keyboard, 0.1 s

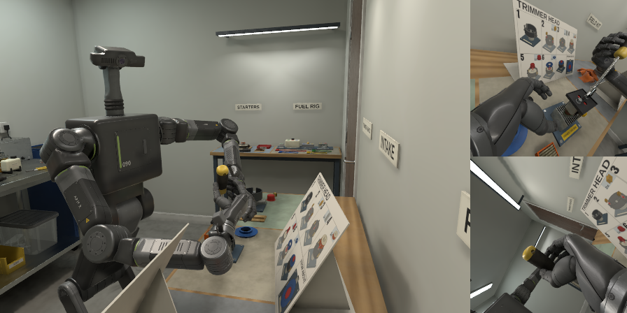R -42 262 889, -42 -47 77, 91 -18 39, 24, tips 15 28 124, 22 67 125, 4 66 125, -12 64 121, -28 63 109. L -8 438 1084, -42 53 -74, -87 0 49, 55, tips 15 -12 124, 24 -82 125, 6 -82 125, -10 -41 66, -22 -39 60. Base. Camera 1420, -1 20 98, 100 3 0

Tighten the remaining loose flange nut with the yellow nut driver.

R> f1 w2 x15
